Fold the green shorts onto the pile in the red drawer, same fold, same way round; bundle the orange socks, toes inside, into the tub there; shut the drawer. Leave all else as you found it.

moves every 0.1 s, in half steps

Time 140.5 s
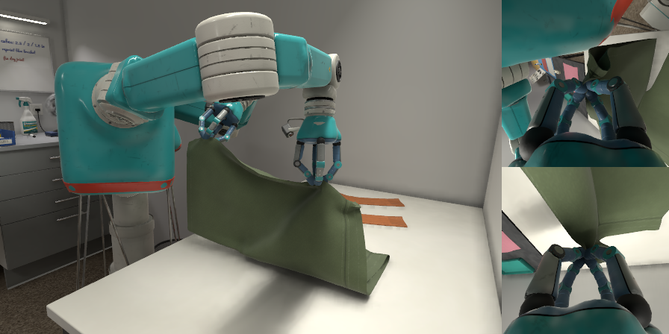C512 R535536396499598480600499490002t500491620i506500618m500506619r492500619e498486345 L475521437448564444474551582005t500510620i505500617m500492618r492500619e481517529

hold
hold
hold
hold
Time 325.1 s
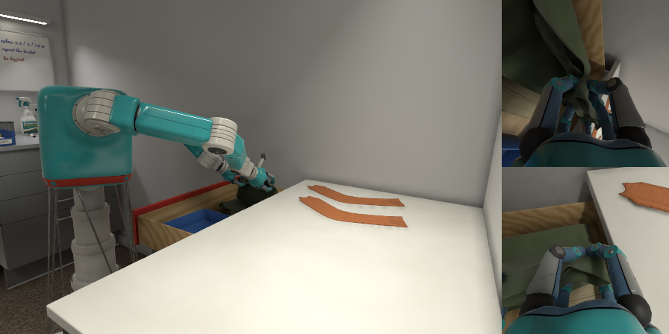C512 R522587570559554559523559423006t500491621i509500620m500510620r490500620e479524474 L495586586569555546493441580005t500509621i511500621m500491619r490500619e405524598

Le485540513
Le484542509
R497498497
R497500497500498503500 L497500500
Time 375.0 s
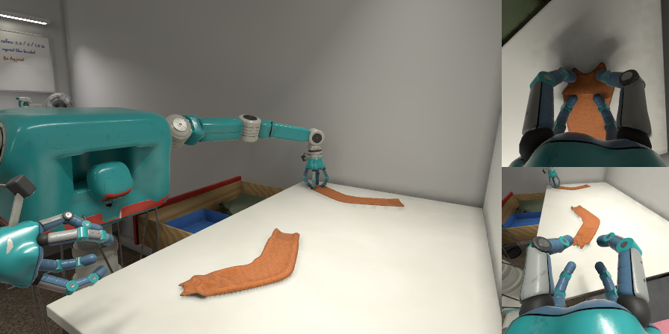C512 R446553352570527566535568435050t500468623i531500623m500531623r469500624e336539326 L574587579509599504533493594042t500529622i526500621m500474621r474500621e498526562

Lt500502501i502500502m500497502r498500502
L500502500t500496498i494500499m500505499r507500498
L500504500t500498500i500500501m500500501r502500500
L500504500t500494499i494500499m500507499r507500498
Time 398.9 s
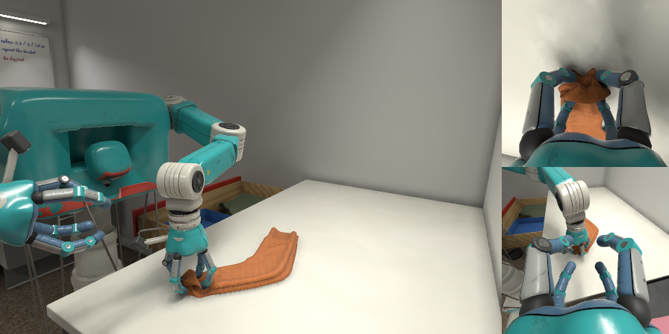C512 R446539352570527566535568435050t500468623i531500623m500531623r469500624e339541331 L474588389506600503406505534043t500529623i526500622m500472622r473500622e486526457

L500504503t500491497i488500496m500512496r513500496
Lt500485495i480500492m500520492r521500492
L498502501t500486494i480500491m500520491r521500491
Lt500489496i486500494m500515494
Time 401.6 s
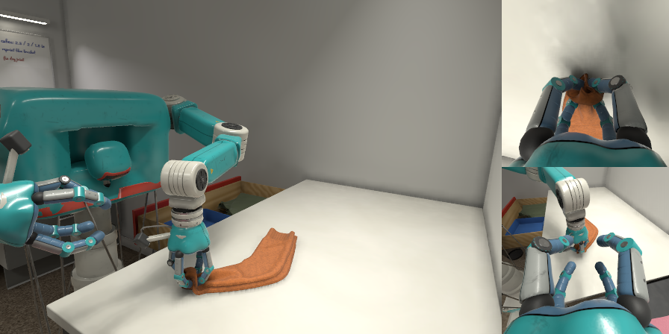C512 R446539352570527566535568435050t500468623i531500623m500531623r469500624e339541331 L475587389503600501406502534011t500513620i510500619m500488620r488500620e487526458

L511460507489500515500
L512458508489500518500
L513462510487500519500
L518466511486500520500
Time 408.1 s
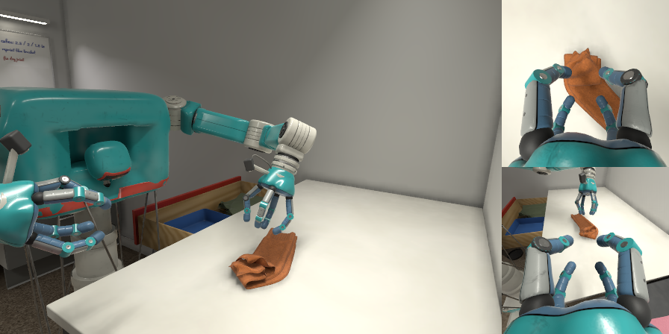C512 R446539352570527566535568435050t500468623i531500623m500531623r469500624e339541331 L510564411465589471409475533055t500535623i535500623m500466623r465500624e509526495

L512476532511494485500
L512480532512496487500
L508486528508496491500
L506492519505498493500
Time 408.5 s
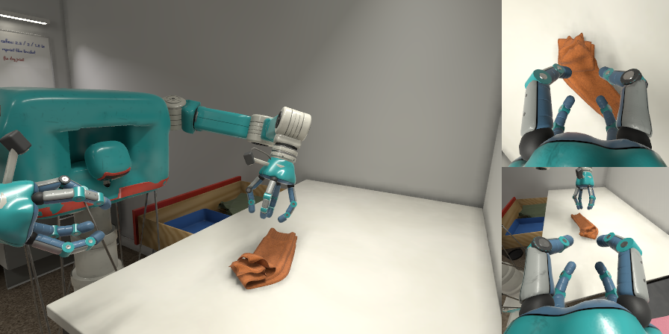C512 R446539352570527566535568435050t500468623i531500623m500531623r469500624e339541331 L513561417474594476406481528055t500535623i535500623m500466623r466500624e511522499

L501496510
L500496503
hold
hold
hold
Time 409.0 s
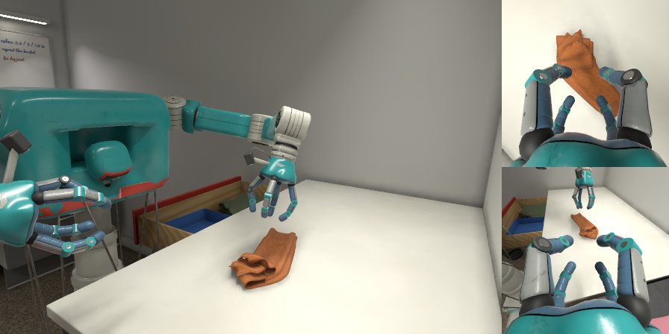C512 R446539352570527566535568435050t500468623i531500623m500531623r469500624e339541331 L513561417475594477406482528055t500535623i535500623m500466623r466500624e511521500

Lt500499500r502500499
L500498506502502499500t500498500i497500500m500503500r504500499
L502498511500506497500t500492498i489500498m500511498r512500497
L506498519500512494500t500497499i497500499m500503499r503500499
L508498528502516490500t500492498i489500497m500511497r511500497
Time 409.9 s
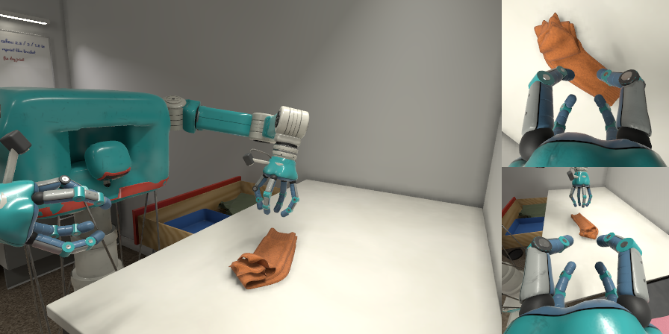C512 R446539352570527566535568435050t500468623i531500623m500531623r469500624e339541331 L517562427481597484413491548048t500531623i530500623m500470623r469500623e512520506

L513508536502524487500
L513510539502526487500
L511510538504526486500
L511510538504526486500
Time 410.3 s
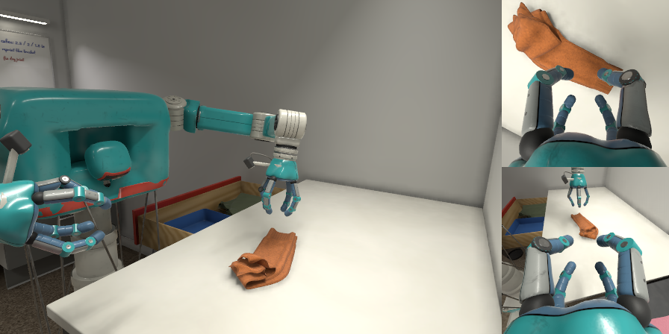C512 R446539352570527566535568435050t500468623i531500623m500531623r469500624e339541331 L520565435488599489423498564050t500532623i531500623m500469623r469500623e513520512

L513514536504526489500
L511520538506526492500
L513526539508526491500
L513528536508526491500
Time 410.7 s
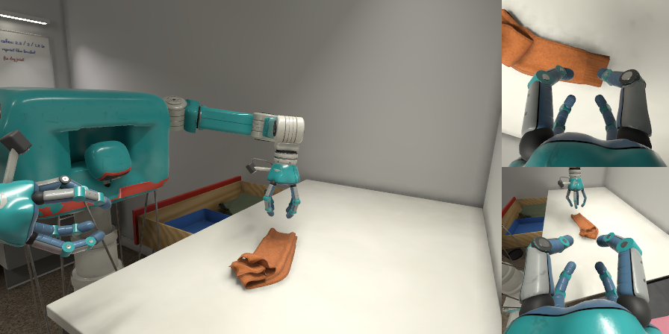C512 R446539352570527566535568435050t500468623i531500623m500531623r469500624e339541331 L523570444494600495437500578050t500532623i531500623m500468623r468500623e513520517

L512528532506522492500e500496518
L508526528506518492500e499500517
L504516520503514495500e499502511
L505510515502510496500e499502508
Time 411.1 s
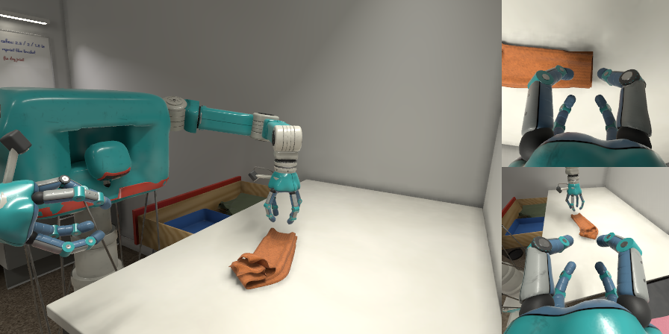C512 R446539352570527566535568435050t500468623i531500623m500531623r469500624e339541331 L525575450499600500449500586050t500532623i531500623m500468623r468500623e513520521

L501504507
hold
hold
hold
L500504500
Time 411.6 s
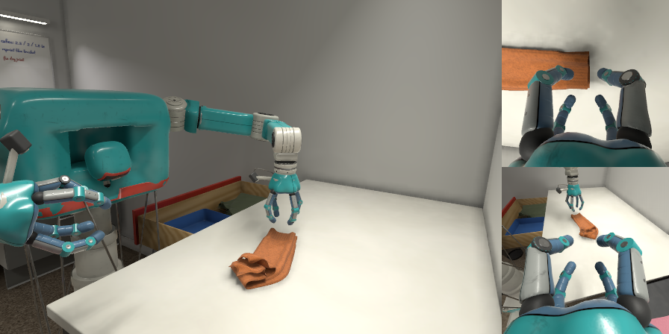C512 R446539352570527566535568435050t500468623i531500623m500531623r469500624e339541331 L526576451500600500451500587050t500532623i531500623m500468623r468500623e513521522

L500512500498498501500
L497522500494498502500
L497530500491498502500
L497534500491498502500
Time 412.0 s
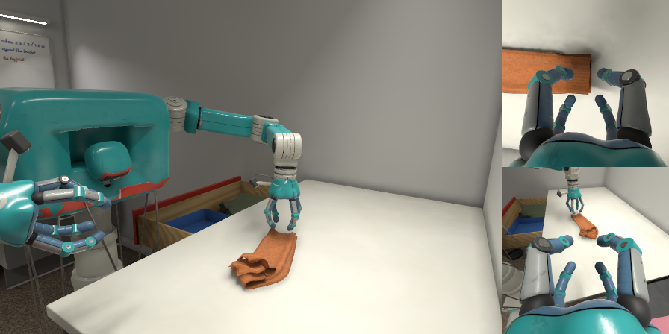C512 R446539352570527566535568435050t500468623i531500623m500531623r469500624e339541331 L525581450499600497450502587050t500532623i531500623m500468623r468500623e512523523

L499532498493496501500
L499526498494496500500
L497518500496498501500
hold
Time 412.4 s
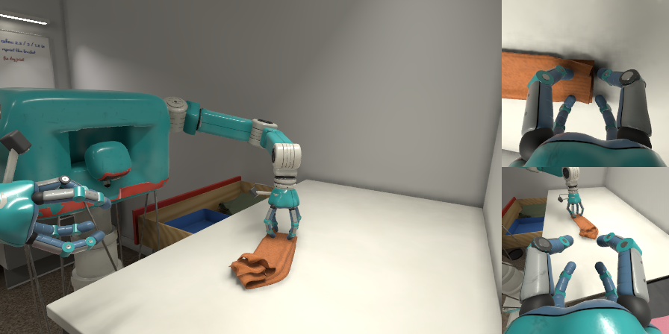C512 R446539352570527566535568435050t500468623i531500623m500531623r469500624e339541331 L525588450498600492448506585050t500532623i531500623m500468623r468500623e511527524

L498500501
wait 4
Li501500500
L500502500
hold
Li501500501
L498504501t500498500i497500500m500503500r503500500
Lt500491498i488500497m500512497r512500497
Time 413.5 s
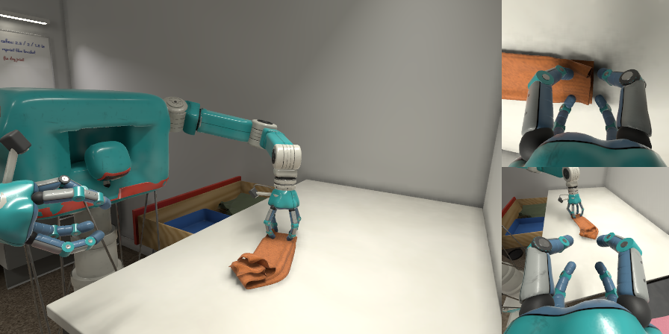C512 R446539352570527566535568435050t500468623i531500623m500531623r469500624e339541331 L525588450498600492448506585049t500532623i531500623m500469623r470500623e511527524

Lt500485495i479500492m500521492r521500492
Lt500483494i478500491m500523491r522500491
Lt500487496i482500493m500518493r517500493
L500500500i491500497m500509497r509500497
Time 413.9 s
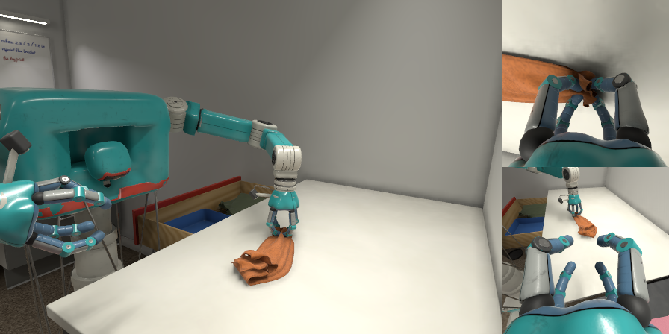C512 R446539352570527566535568435050t500468623i531500623m500531623r469500624e339541331 L525589450498600492448506585012t500514618i511500616m500489617r490500616e511528524

L500502500t500499501i498500501m500503501r501500502
L498502501t500502502i501500502m500500502r498500503
L498504501t500503503i503500504m500498503r496500504
Lt500503503i504500504m500497503r496500504
Li505500504m500496503r495500503
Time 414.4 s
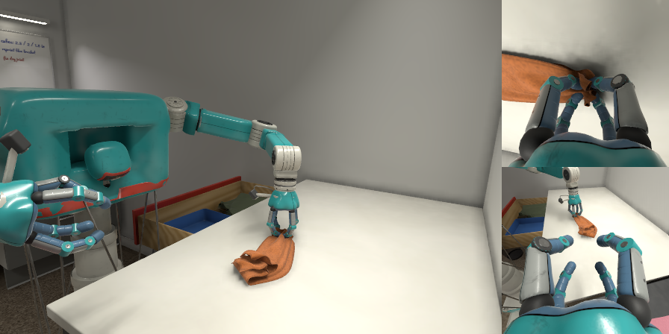C512 R446539352570527566535568435050t500468623i531500623m500531623r469500624e339541331 L525589450498600492448506585015t500516620i512500619m500487619r486500621e511528524

Lt500503502
L498504501i505500503m500496502
Lt500504502i507500503m500494503r496500502
Lt500506502i509500503m500492503r494500502
Li509500503m500492503r493500502
Lt500506502i509500503m500492503r493500502
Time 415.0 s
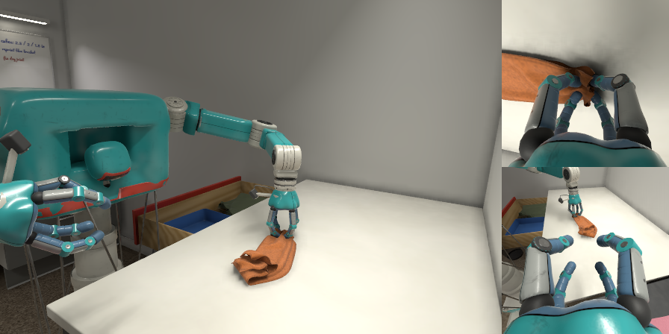C512 R446539352570527566535568435050t500468623i531500623m500531623r469500624e339541331 L525588450498600492448506585022t500518622i517500621m500483621r482500622e511528524

L497504503t500506502i508500503m500492503r493500502
Lt500500501i500500501m500501500r502500499
Lt500493497i489500496m500511495r512500495
Lt500486494i481500491m500519491r521500490
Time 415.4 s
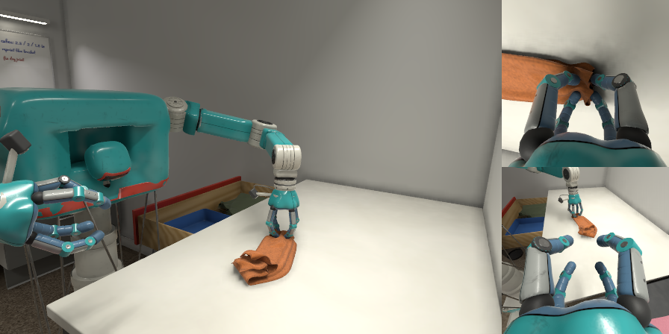C512 R446539352570527566535568435050t500468623i531500623m500531623r469500624e339541331 L525588450498600492448506585023t500519622i518500622m500483621r483500621e511528524

Lt500486494i481500490m500519490r520500490
Lm500514493
Lt500492496i488500494
L498502501t500492496m500514493r513500493
L500504500i488500494
Lt500491496r514500493
Li487500493
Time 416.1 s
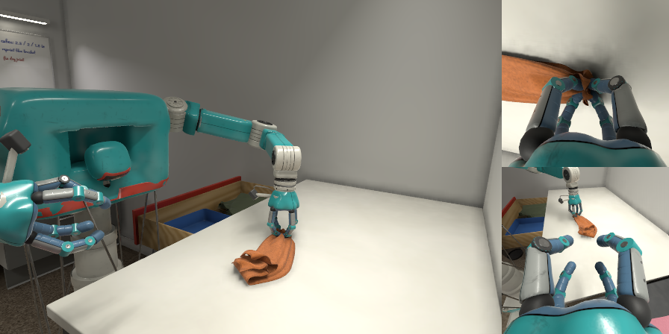C512 R446539352570527566535568435050t500468623i531500623m500531623r469500624e339541331 L525589450498600492448506585009t500512620i510500619m500490620r490500619e511528524

Lt500491495m500515492
Lr515500492
Lt500490495
hold
L498504501i486500492
Lm500516491r515500491
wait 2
Lr516500491
L498504501
hold
Li485500492
Lt500489494
L498502501
L498498501i485500491
L500490500500502500500
L499476498m500517490
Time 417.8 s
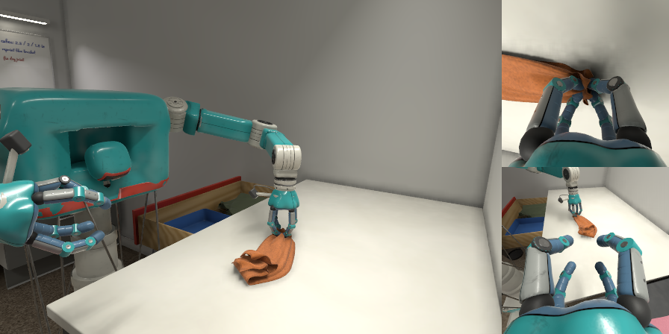C512 R446539352570527566535568435050t500468623i531500623m500531623r469500624e339541331 L525588450498600492448506586008t500511621i509500620m500490620r490500620e511527524

L496462495497502500500
L495450488497504500500
L495444485
L493444482499504498500
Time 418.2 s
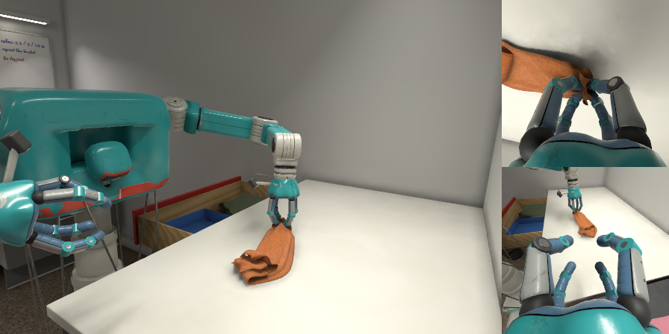C512 R446539352570527566535568435050t500468623i531500623m500531623r469500624e339541331 L525579447497600491450507586008t500511621i509500620m500490620r490500620e512524523

L490444479499506498500
L489446475499508498500
L490448469499508498500
L487452464500506497500
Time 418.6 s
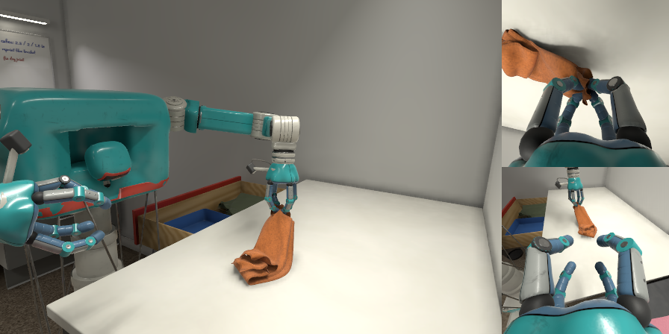C512 R446539352570527566535568435050t500468623i531500623m500531623r469500624e339541331 L523567442498599490455508589008t500511621i509500620m500490620r490500620e513519519

L486454462500508497500
L483458459502510493500
L484460456505510490500
L482464455508510491500
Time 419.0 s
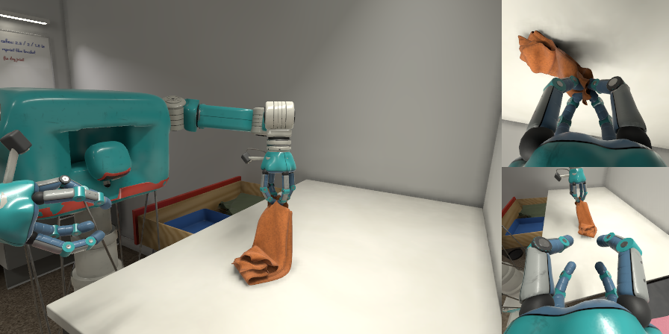C512 R446539352570527566535568435050t500468623i531500623m500531623r469500624e339541331 L520558433502600492461508592008t500511621i509500620m500490620r490500620e513515508

L481468453508510491500
L481474450505512490500
L480480449506512492500
L480486449509512492500
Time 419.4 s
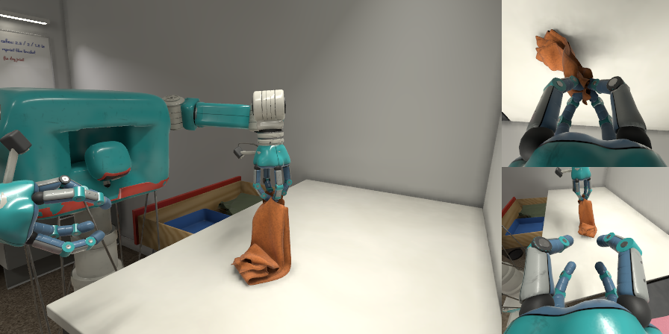C512 R446539352570527566535568435050t500468623i531500623m500531623r469500624e339541331 L516553422508600497470506595008t500511621i509500620m500490620r490500620e511511495

L480488449506512492500
L484490456505510493500
L486492465506508495500e483484459
L489494475505506496500
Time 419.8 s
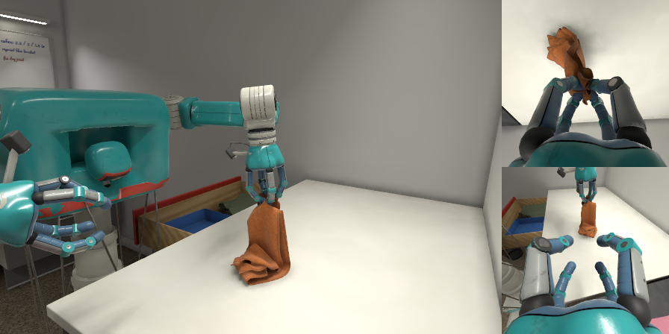C512 R446539352570528566534568435050t500468623i531500623m500531623r469500624e339541331 L512552412513599501478502597008t500511621i509500620m500490620r490500620e507508483

L494496484
L498498494500502500500
hold
hold
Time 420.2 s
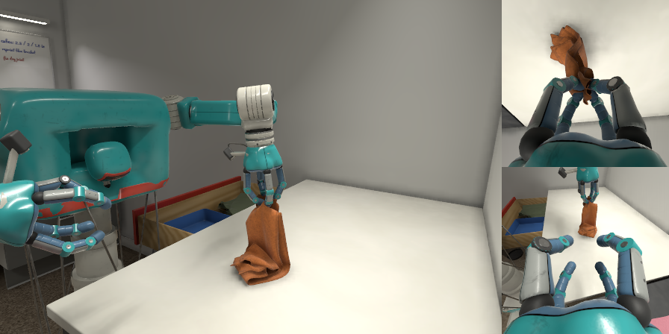C512 R446539352570527566535568435050t500468623i531500623m500531623r469500624e339541331 L512552410513599502479501598008t500511621i509500620m500490620r490500620e506507481

hold
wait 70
R502498499500498500500 L496496498500500497500
R505498493 L492498497502502496500
R512498487500496500500 L485498492502504496500
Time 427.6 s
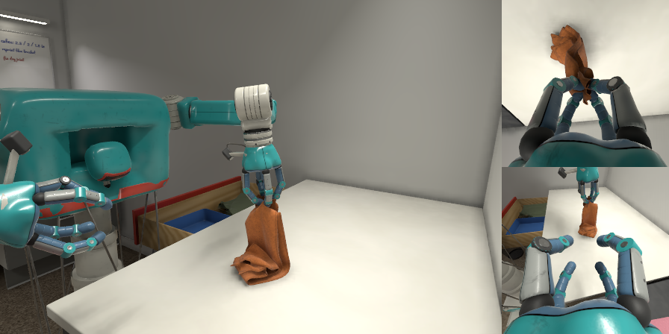C512 R446539352569527567535568435050t500468623i531500623m500531623r469500624e340542331 L511552410515599502480501598008t500511621i509500620m500490620r491500620e506507480

R517500483500494500500 L480500488503506495500
R521500479500492500500 L476502484505508490500
R520500477500492500500 L470504481505510488500
R520500477500492500500 L466508479505510488500
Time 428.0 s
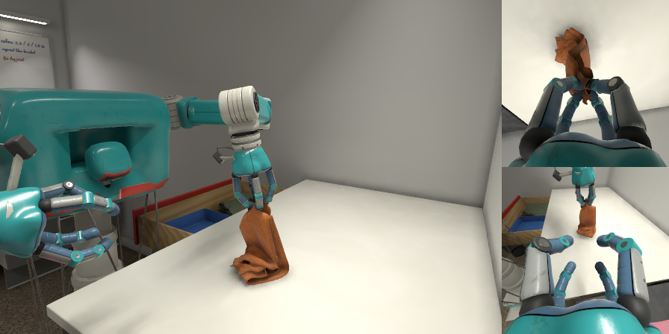C512 R451540347565527570539568438050t500468623i531500623m500531623r469500624e348542330 L506553406521598504485499599008t500511621i509500620m500490620r490500620e503507475

R521500479500492500500 L467510480505510490500
R523500478500492500500 L470510481505510490500
R523502478500492500500 L470514481507510489500r517500490
R522502476500492500500 L467520480507510489500
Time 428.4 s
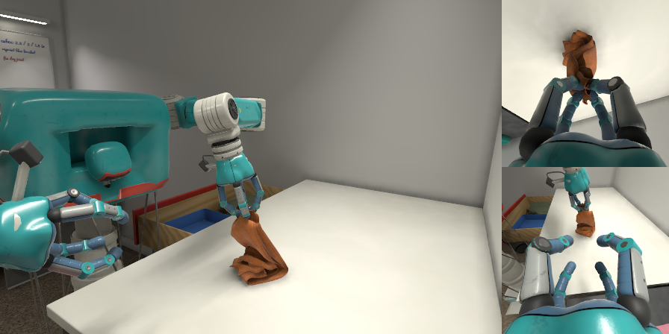C512 R456541342561527575543568440050t500468623i531500623m500531623r469500624e357541330 L500556402529595507493495600008t500511621i509500620m500490620r491500620e499508469

R520500477500492500500 L467526480508510491500i485500491
R521500479500492500500 L469530482508510491500
R520500480498492501500 L470532484508510491500
R514500485 L471536485508510491500
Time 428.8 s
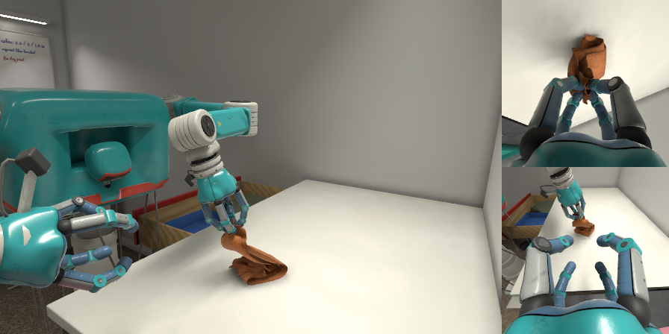C512 R460542337556527578546568443050t500468623i531500623m500531623r469500624e368539330 L494563397537592510500489599008t500511621i509500620m500490620r491500620e493510462

R508498493500498500500 L475536487508510491500
L477538488508508493500
R500496500 L480538488508508493500
L482540492508508493500
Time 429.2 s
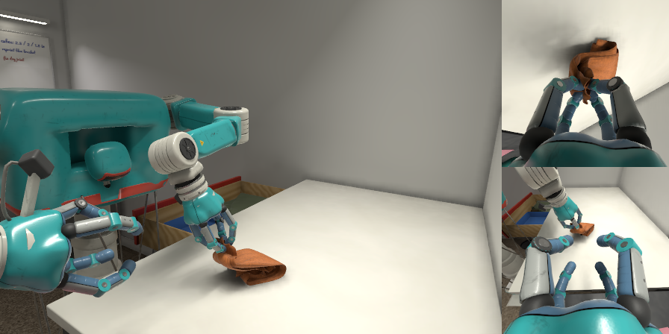C512 R462542336555527579547568444050t500468623i531500623m500531623r469500624e370538331 L489571395543589513505483598008t500511621i509500620m500490620r491500620e487515456

L485540492506506495500
L489536493503504497500
L492526497500502497500
L494518500
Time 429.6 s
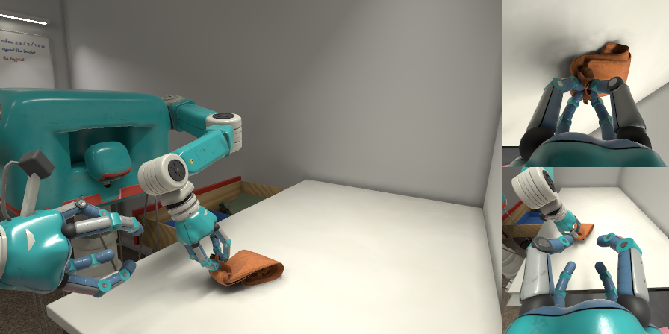C512 R462542336555527579547568444050t500468623i531500623m500531623r469500624e370538331 L487579393546588514508480598008t500511621i509500620m500490620r491500620e483519453

L496510501
L498504501
hold
hold
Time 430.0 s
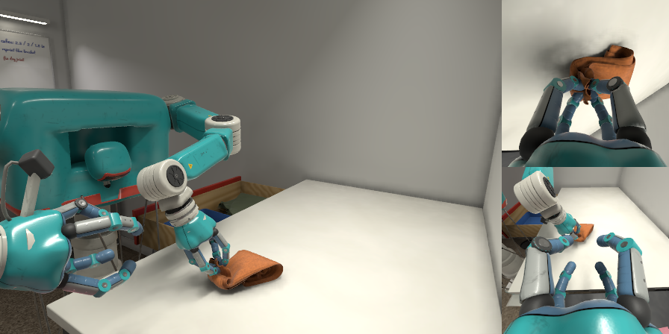C512 R462542336555527579547568444050t500468623i531500623m500531623r469500624e370538331 L487581393546588514508480598008t500511621i509500620m500490620r491500620e483520453

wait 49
Lr516500490
Lt500496497i493500495m500509494r509500494
Lt500507501i507500501m500494500r494500500
Lt500516502i517500503m500484502r483500502
Lt500517503i519500504m500482503r481500503
Lt500512502
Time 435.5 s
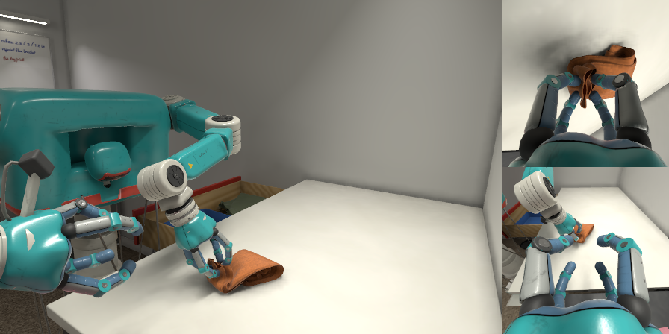C512 R462542336555527579547568444050t500468623i531500623m500531623r469500624e370538331 L487581393546588514508480598032t500524623i521500622m500479622r479500622e483520453

Lt500504500i507500501m500493501r493500501
hold
hold
hold
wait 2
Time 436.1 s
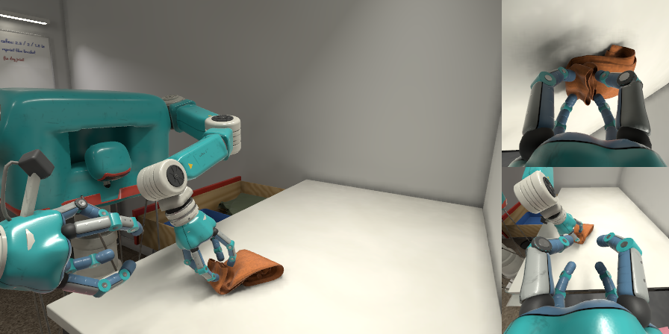C512 R462542336555527579547568444050t500468623i531500623m500531623r469500624e370538331 L487581393546588514508480598042t500528623i528500623m500472623r472500623e483520453

L496498498501502502500
L492500497500502503500
L486500493497500508500e497496497
L482502492495500512500t500498500i496500499m500504499r504500499
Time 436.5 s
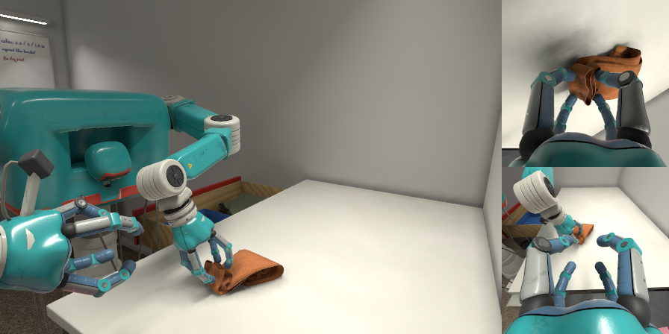C512 R462542336555527579547568444050t500468623i531500623m500531623r469500624e370538331 L485582392542590513510482598042t500528623i528500623m500472623r472500623e483520453

L480502488495500515500t500495498i491500497m500509497r509500497
L478504487495500515500t500491497i487500495m500513495r513500495
L478502487493500516500t500494498i491500497m500509497r509500497
L478500487493502516500t500498500i497500500m500503500r503500500
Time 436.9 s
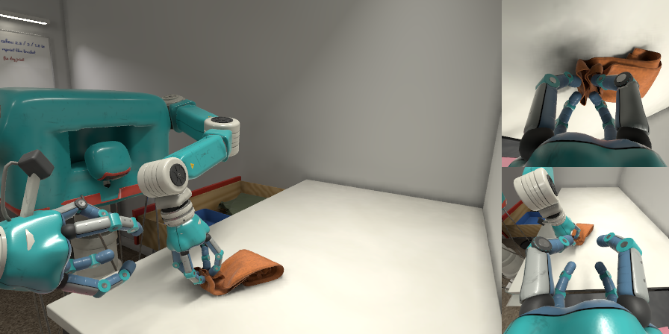C512 R462542336555527579547568444050t500468623i531500623m500531623r469500624e370538331 L480583389531595508512487599024t500520620i517500619m500483619r483500619e482521453

L480500488493502516500i502500502m500498502r498500502
L478500487493500516500t500502501i503500502m500497502r496500502
L477498485493500516500t500502502i503500502m500497502r497500502
L474496485493500516500r497500501
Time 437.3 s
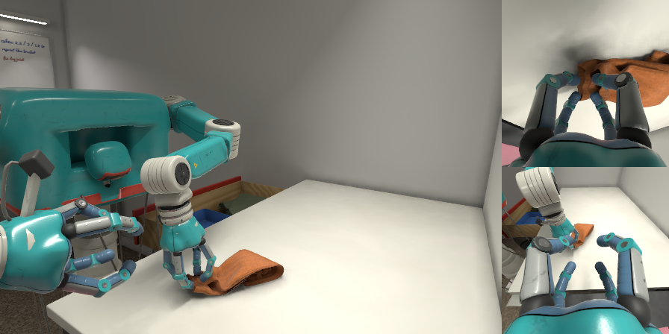C512 R462542336555527579547568444050t500468623i531500623m500531623r469500624e370538331 L475584385519598503514494599029t500522622i520500622m500480622r480500622e482523453

L473490484490500516500i502500501m500498501r498500501
L473480484489500515500t500505500i507500501m500493501r493500501
L481470490493500511500t500505500i507500501m500493501
L492462497497500505500i506500501
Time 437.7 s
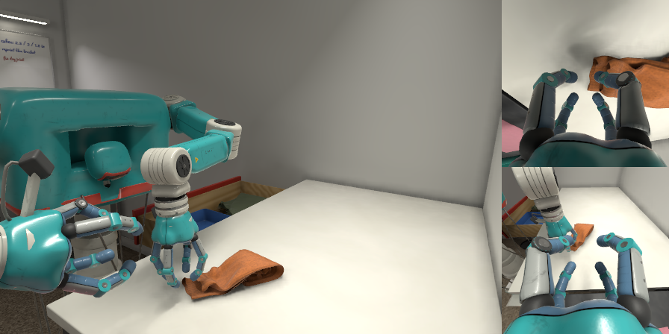C512 R462542336555527579547568444050t500468623i531500623m500531623r469500624e370538331 L470580382510600498514501599039t500527623i525500623m500474623r474500623e482523453

L498456501497500503500r497500501
L500454503497500503500
L498462501
L500474500498500501500
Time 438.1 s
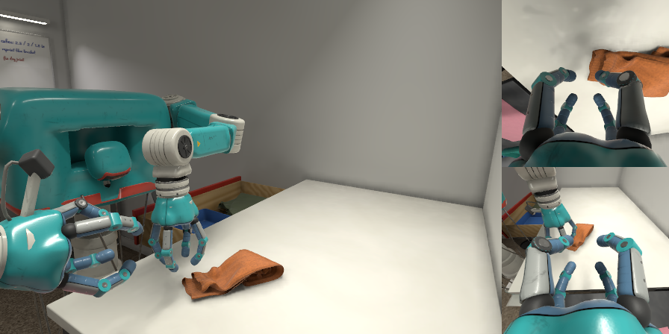C512 R462542336555527579547568444050t500468623i531500623m500531623r469500624e370538331 L470571382508600496514503599042t500528623i527500623m500473623r472500623e484519454

L500486500
hold
hold
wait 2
L504496505500502500500t500501500i502500500m500498500r499500500
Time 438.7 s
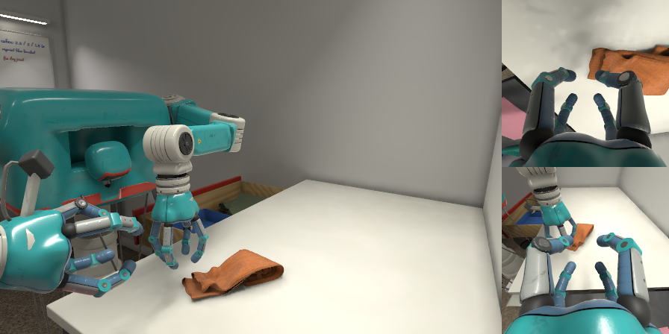C512 R462542336555527579547568444050t500468623i531500623m500531623r469500624e370538331 L471571382508600496514503599042t500528623i527500623m500473623r472500623e485519454

L509494508t500504500i505500500m500495500r496500500
L517490514501500502500t500506500i506500500m500494500r494500500
L524488519501502502500t500504500i504500500m500496500r496500500
L532486522500502503500t500508500i509500500m500491500r491500500
